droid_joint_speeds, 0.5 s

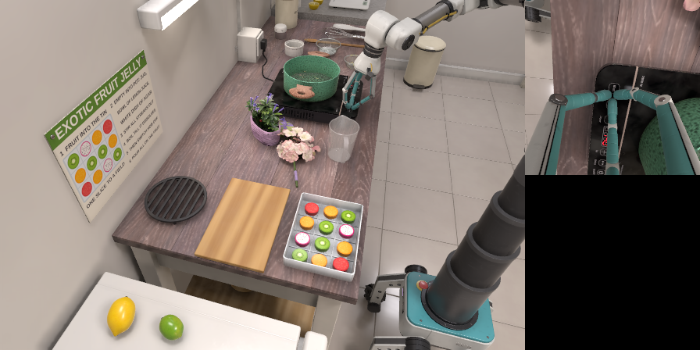R joints 52 72 -74 124 61 -74 76, 480 -353 69, 16 -1 -99, 91 -39 15, 4, tips 0 -9 200, 7 4 200, -7 4 200. Torso joints 499. Base. Camera 475 813 808, 20 -69 -69, -96 -27 0

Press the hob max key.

[0.01, -0.02, -0.02, -0.01, -0.01, 0.00, 0.01, 0.98, 0.000, 0.000, 0.000, 0.000, 0.000, 0.000, 0.000, 0.001, 0.000, 0.001, 0.000, 0.000, 0.000]
